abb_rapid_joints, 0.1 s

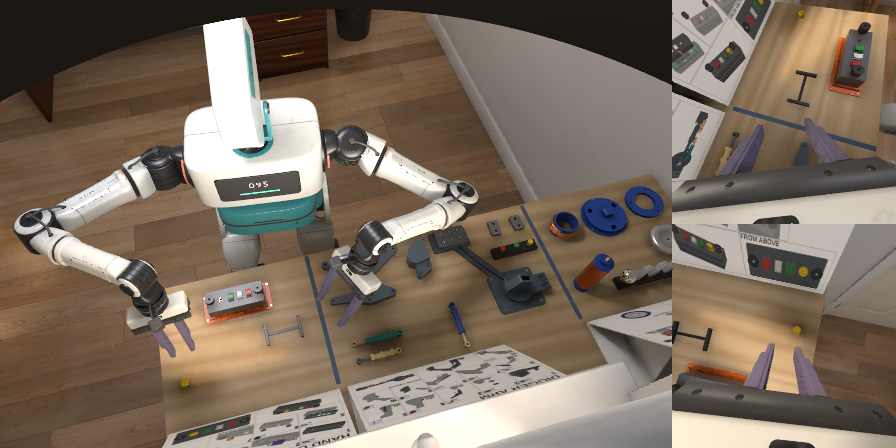R joints 101 60 -89 118 -92 83 48, 466 -232 859, 30 9 -95, 19 -98 -4, 36. L joints 64 58 -50 128 -93 82 5, 416 141 851, 26 -43 -87, -86 -51 0, 75. Torso joints 207. Base. Camera 877 108 2062, -50 5 -86, 13 99 -2
T_ROB_R: MoveAbsJ [101.2,60.1,-88.8,118.2,-91.7,83.3,48.3], vmax, fine, tool0;
T_ROB_R: g_MoveTo 35.8;
T_ROB_L: MoveAbsJ [63.6,58.1,-49.9,128.0,-93.4,82.0,5.5], vmax, fine, tool0;
T_ROB_L: g_MoveTo 75.0;
Set_torso [206.7];
Set_base [0.0,0.0,0.0];

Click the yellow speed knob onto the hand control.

T_ROB_R: MoveAbsJ [99.1,62.4,-88.2,115.2,-94.0,78.0,35.7], vmax, fine, tool0;
Set_base [-0.1,0.0,0.0];
